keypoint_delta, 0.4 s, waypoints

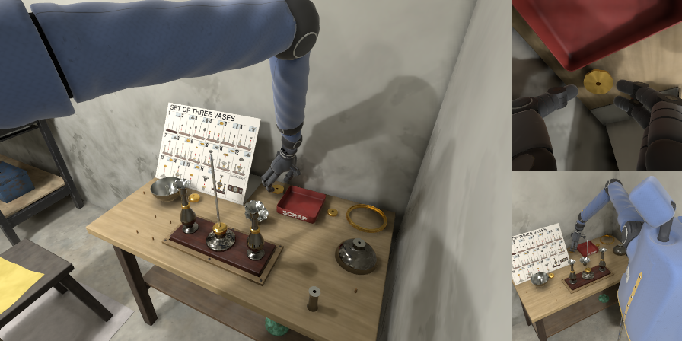R 82 725 1017, -15 95 28, -84 3 -55, 62, tips 0 -43 170, 15 42 171, -15 42 171. Base. Camera 1493, -1 54 84, 100 2 0

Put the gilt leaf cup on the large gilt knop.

R500524501497499497504499502t500500500i500500500m500499500 B500500500
